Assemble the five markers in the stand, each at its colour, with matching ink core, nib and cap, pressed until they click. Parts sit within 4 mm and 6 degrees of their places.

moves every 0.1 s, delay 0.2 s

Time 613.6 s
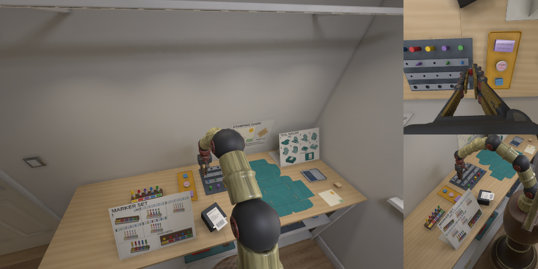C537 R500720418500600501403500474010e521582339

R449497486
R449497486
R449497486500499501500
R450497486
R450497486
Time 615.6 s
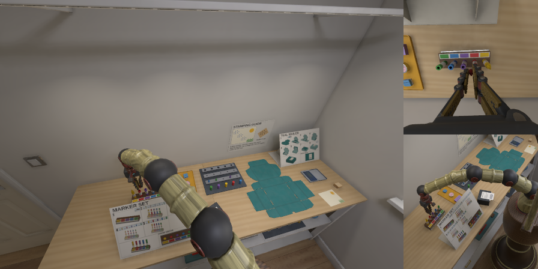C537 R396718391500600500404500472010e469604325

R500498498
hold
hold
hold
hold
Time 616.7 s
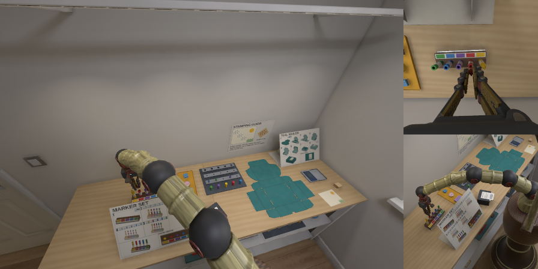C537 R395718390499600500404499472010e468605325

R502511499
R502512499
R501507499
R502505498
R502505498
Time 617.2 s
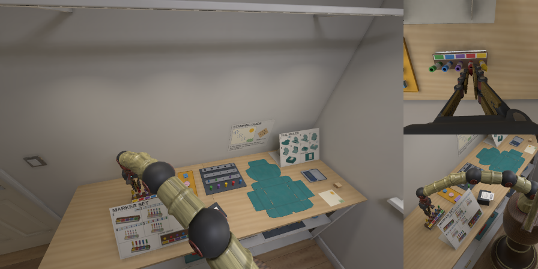C537 R395723390499600500404499472010e467608326

R502506499
R501506500
R501503500
hold
hold
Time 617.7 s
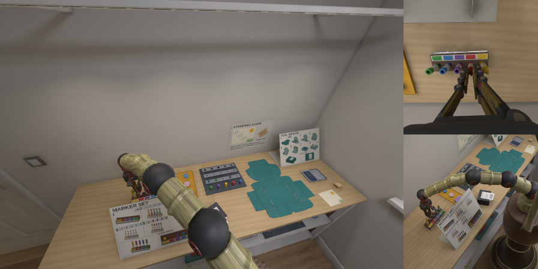C537 R395727390499600500404499472010e467610326

hold
R502502498
R503505498
R503507498
R503509498
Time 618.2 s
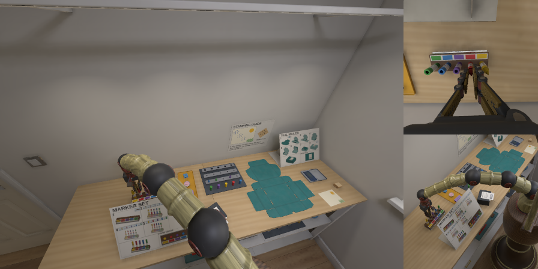C537 R394727391499600501404499472010e466610327

R503510498
R503508498
R503504498
R503500498
R503495498
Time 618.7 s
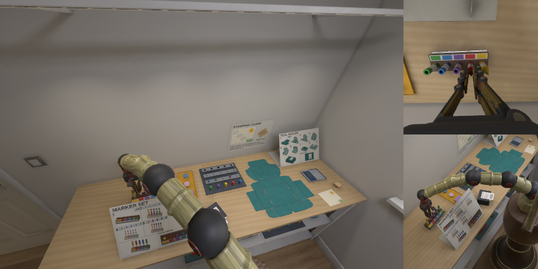C537 R394727391499600500404499472010e466611327

R503491498
R502490499
hold
hold
hold
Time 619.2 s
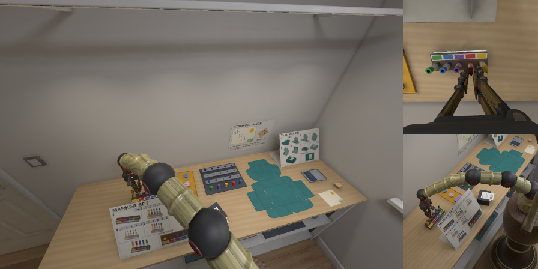C537 R395725390499600500404499472010e467609326

R502501499
R502504499500500500513
R502504499
R502501499
hold
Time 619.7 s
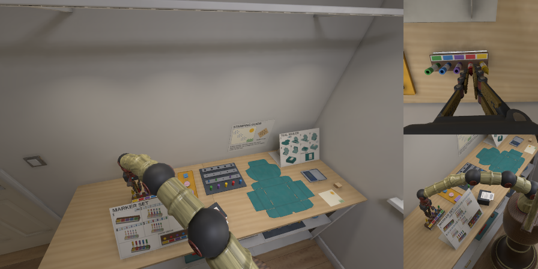C537 R395727390499600500404499472010e467610326

hold
hold
Re494508505
hold
hold
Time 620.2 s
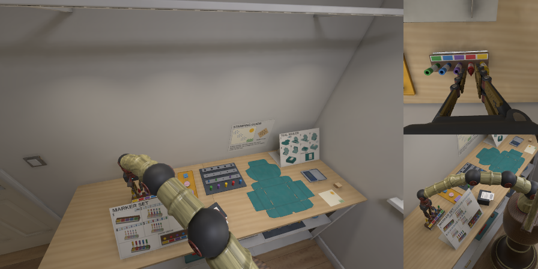C537 R395727390499600500404499472023e466610326

hold
hold
R502491499
R502483499
R501472499
R503466499
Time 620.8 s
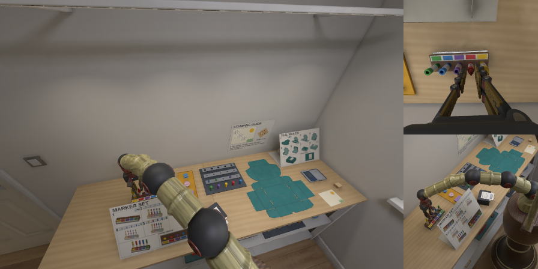C537 R395724390499600500404499472023e467608326

R512471502
R525481505
R539492509
R549498512
R554504512
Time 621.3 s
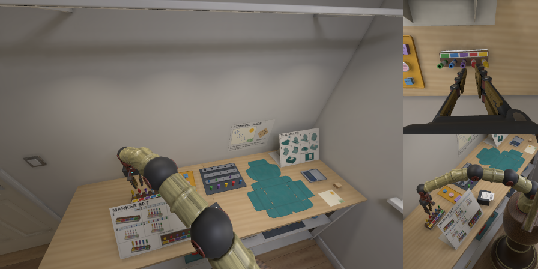C537 R401713392499600500404499472023e474597326

R554505512
R554506512
R554507513
R555507513500501499500
R555506513
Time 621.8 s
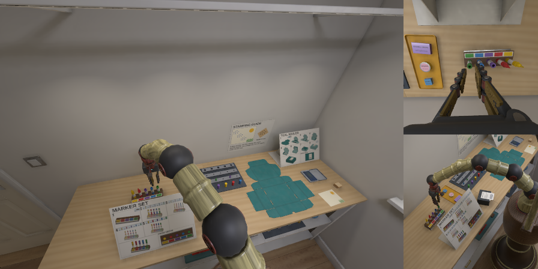C537 R429716399498600500404499472023e487588330

R554506513
R554507512
R554506513
R554506513
R555507512
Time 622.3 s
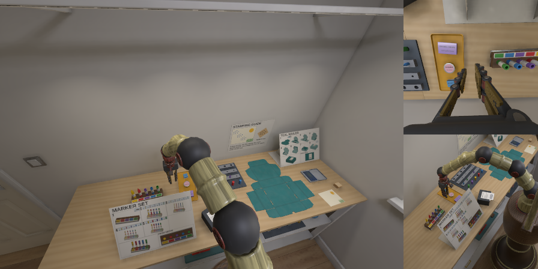C537 R460721407499600500404499473023e500585334

R555507512500501499500
R554506513
R554507513
R554507512
R554507512501501500500
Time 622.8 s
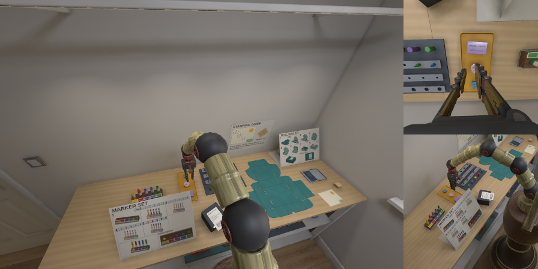C537 R485725414499600500404499473023e514585340

R554506513
R554506513
R554506513
R553507513
R553506513500501499500
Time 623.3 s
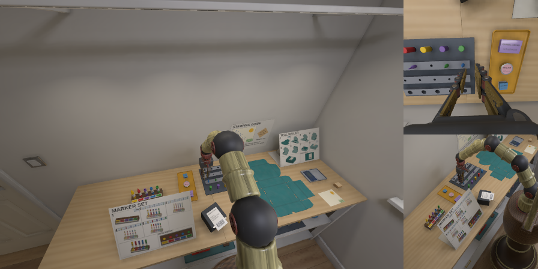C537 R516730422498600500403498474023e529588345

R553507512
R553506512
R552507512
R546505511
R539504508
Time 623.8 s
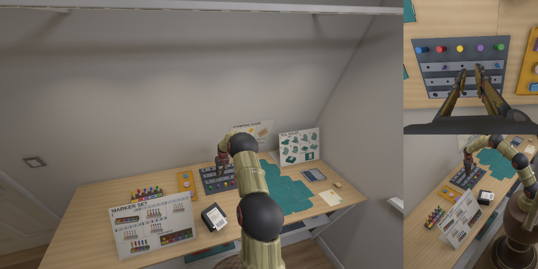C537 R542734429499600500403499475023e544595350

R527502506
R516501503
R506499500
hold
hold
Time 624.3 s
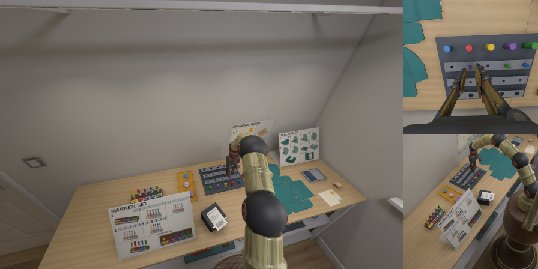C537 R557737433499600500403499475023e550599352

hold
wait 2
R499498499
R498498498
R498498498e498501505
Re498503505
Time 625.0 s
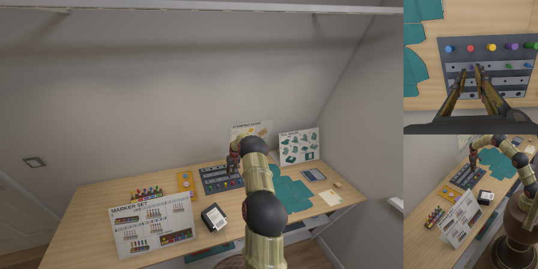C537 R557737433499600500403499475023e550599352

hold
hold
R499506498
R499514499501501500500
R499519499
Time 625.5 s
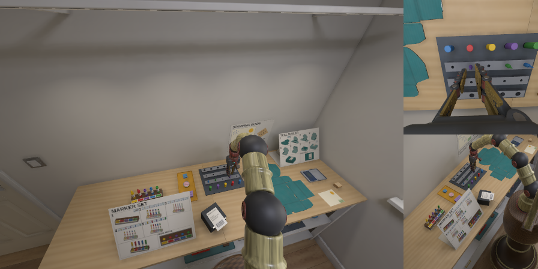C537 R557738433499600500403499475023e550599353

R499517499500500500477
R500511499
R500505498
hold
R499498498
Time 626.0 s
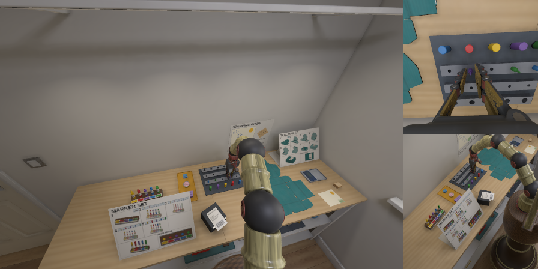C537 R557747433499600500403499476023e551605355

hold
hold
hold
hold
R499491499
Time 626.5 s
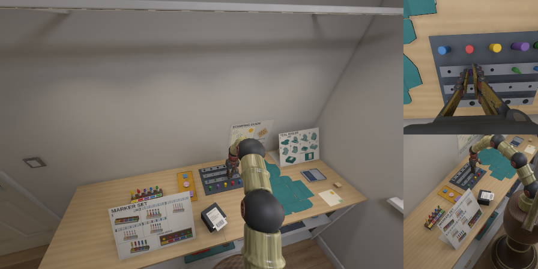C537 R557747433499600500403499476010e550605355

R499482498
R498467498
R495457497
R485452495
R473456492
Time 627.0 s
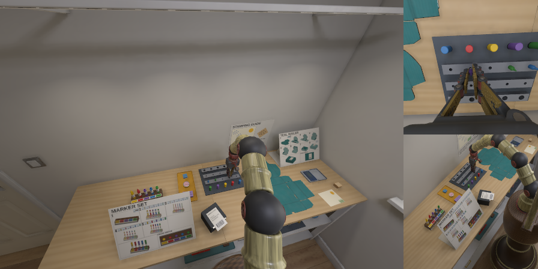C537 R556738432499600501403499476010e550596351

R461468489
R452481487
R447492485
R446495486500500500500
R446497485
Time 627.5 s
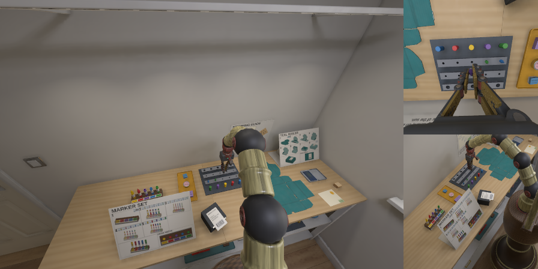C537 R535721427500600501403500476010e539585345

R447497485
R447497485
R447497485500499501500
R447497485
R447498485
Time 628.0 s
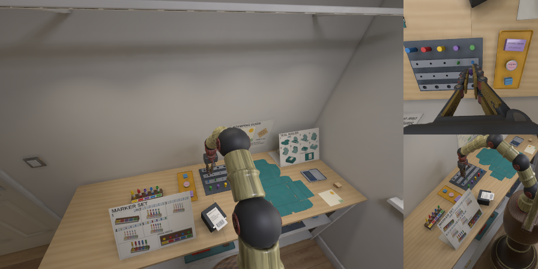C537 R510720421500600501403500476010e524582340

R447497486
R447497486
R448497485500499501500
R448497485
R448497486
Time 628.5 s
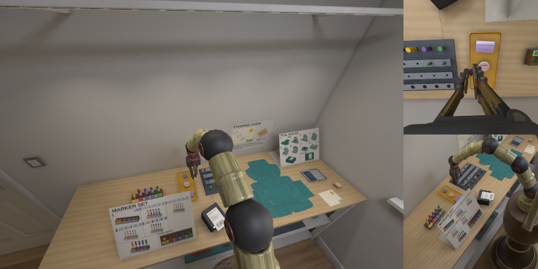C537 R481720413500600501403500475010e510582336

R448497487
R449498486
R449497486500499501500
R449497486
R449497485
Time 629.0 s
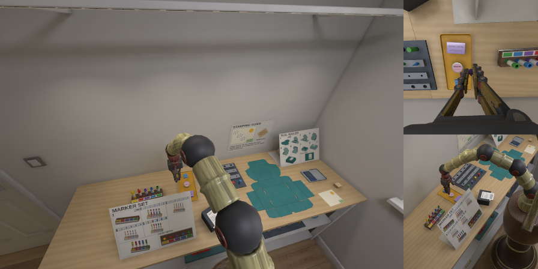C537 R450719405500600501404500474010e496586332

R448497486
R448497486500499501500
R449497486
R450498486
R455497487
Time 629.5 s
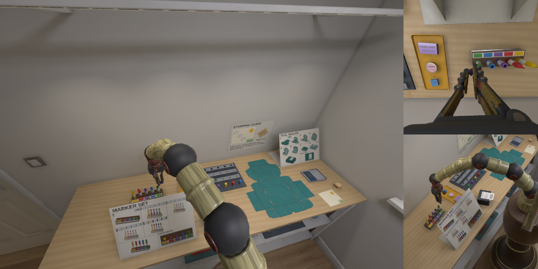C537 R422719398500600501404500472010e481593329

R463497489
R474497493
R485497495
R495498497
hold
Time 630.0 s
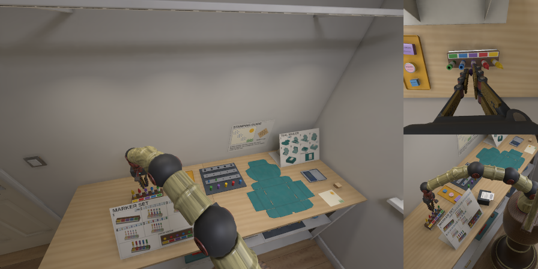C537 R405718393500600501404500472010e473600327

hold
hold
hold
hold
R502497500
R503497500
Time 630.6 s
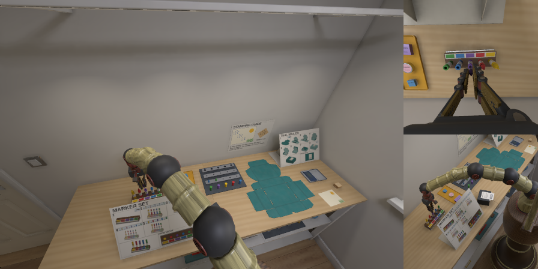C537 R404719393499600501404500472010e472600326

hold
hold
hold
R501505499
R501511500
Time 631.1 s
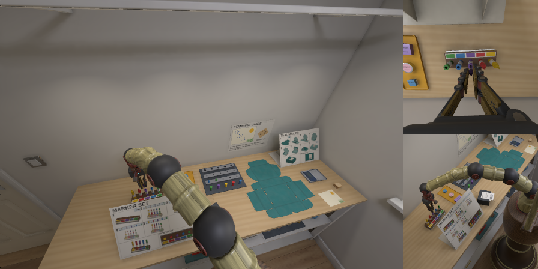C537 R404718393499600501404500472010e472600326

R502513499
R502508500
R502506499
R502505499
R502506498
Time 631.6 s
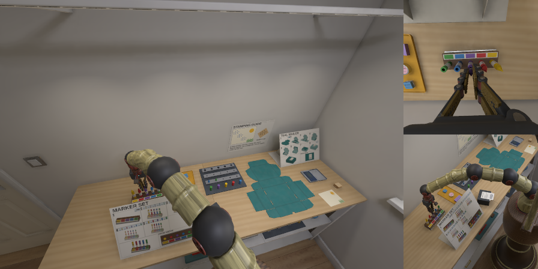C537 R404725393499600501404500472010e472603327

R502506499
R501503499
hold
R502499499
hold
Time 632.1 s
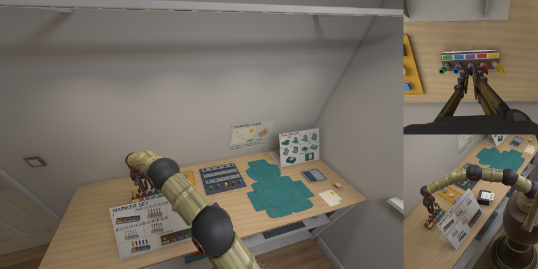C537 R404727393499600501404500472010e471605328

hold
R502502499
R502505498
R503508497
R503510497
hold
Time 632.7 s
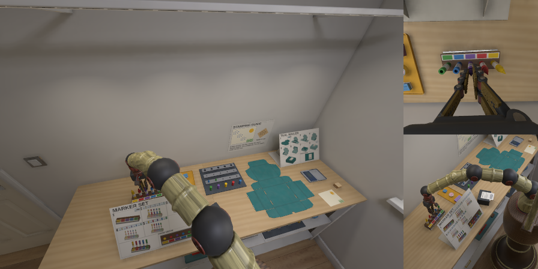C537 R403728394499600501404499472010e470605329

hold
R503505498
R502500499
R502495499
R502491499
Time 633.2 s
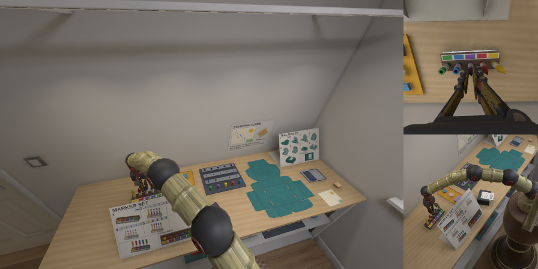C537 R403727394499600501404500472010e470606329

R502490499
hold
hold
hold
hold
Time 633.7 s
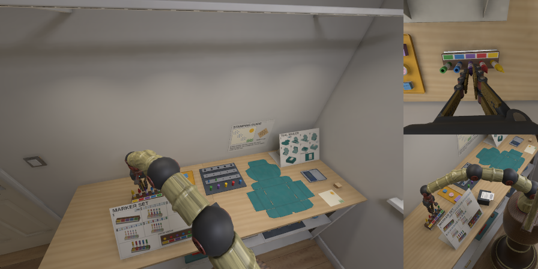C537 R404725393499600501404500472010e471604328

hold
hold
R502501498
R502504499500500500513
R502504499
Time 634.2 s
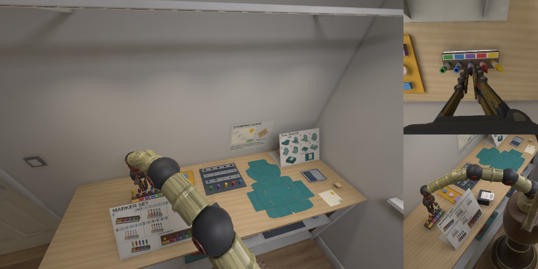C537 R404726393499600501404500472010e471604328

R501501499
hold
hold
hold
hold
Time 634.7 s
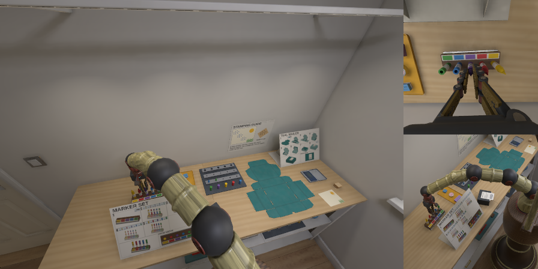C537 R404727393500600501404500472022e471605328

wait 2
R502491500
R502483499
R502473499
R503469499
R510472501
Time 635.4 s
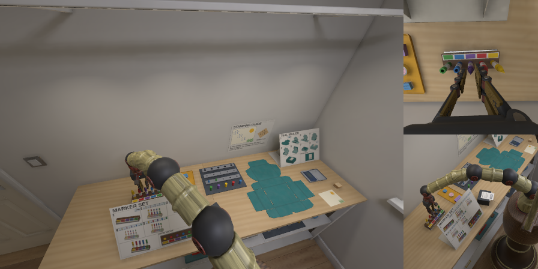C537 R404723393500600501404500472023e472601327

R519481504
R534492508
R545500511
R551506512
R551508512
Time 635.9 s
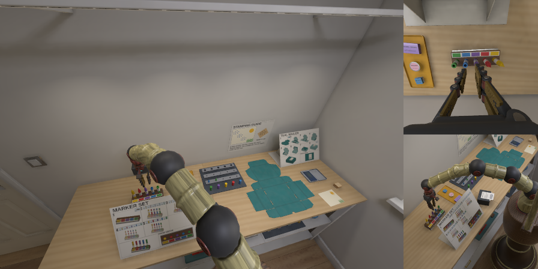C537 R414714396499600501404500472023e480592328

R551510512
R551510512
R552510512500501500500
R552509512
R552510512
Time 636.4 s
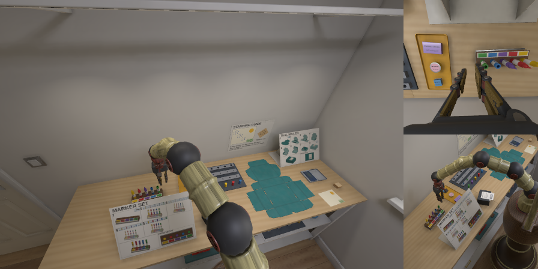C537 R443721404499600500404499473023e493588332

R551510512500501499500
R551510512
R551510512
R552510512
R552510512
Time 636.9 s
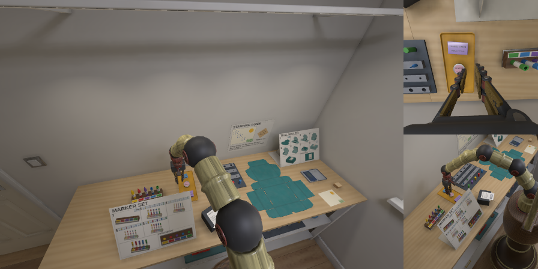C537 R467726410499600500403499474023e505587338

R551510513501501499500
R551510512
R551510512
R550509512500501500500
R545508510
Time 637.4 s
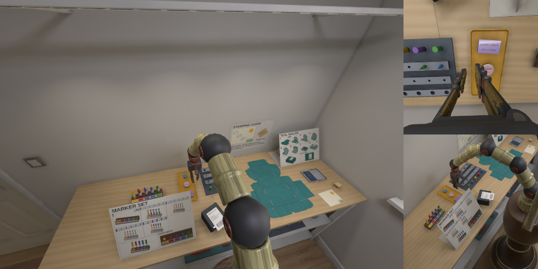C537 R494733417499600501403500475023e518590344

R537507508
R526504505
R516502502
R507500500
R502499499
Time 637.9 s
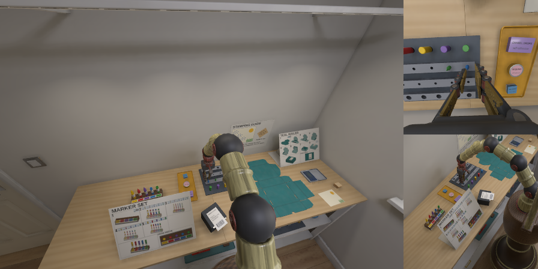C537 R513737422499600500403499476023e527593347

hold
hold
hold
hold
R499498499
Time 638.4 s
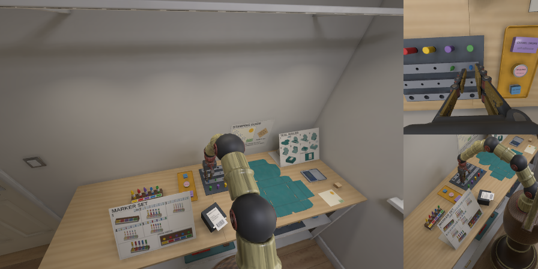C537 R514737422499600500403499476023e527593347

hold
hold
hold
R500506499
R500514499
R500519498
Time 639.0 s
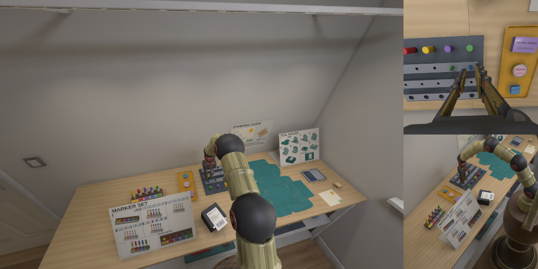C537 R514740422499600500403499476023e527594348

R500517500501500500477
R501512499
R501505498
hold
hold
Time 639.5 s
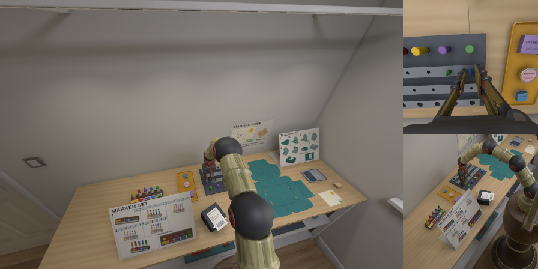C537 R514747422499600501403500476023e527599350

hold
hold
hold
hold
R500492499
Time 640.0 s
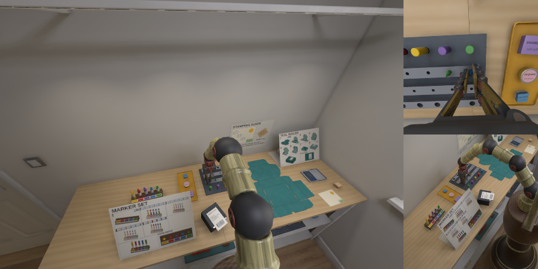C537 R514747422499600501403500476010e526599350

R500484499
R500473499
R498467499
R491468497
R481475493
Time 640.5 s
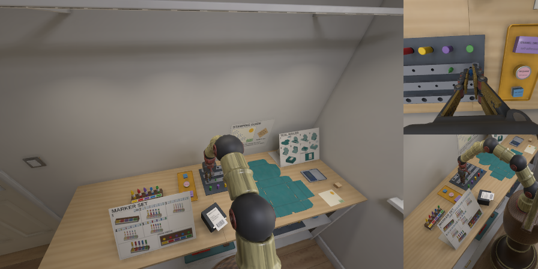C537 R514737422499600502403500476010e527593347

R467482490
R455486488
R449489486
R449491485
R450492485499499501500
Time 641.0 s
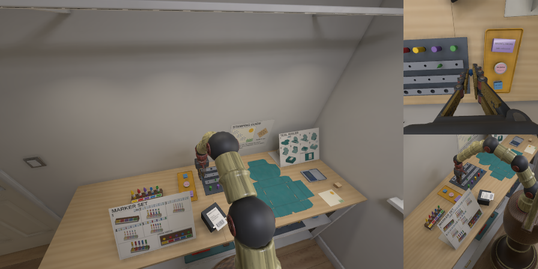C537 R493728416500600501403500476010e518587341

R451492486
R451492487500499501500
R450493486
R450492486500499501500
R451492486
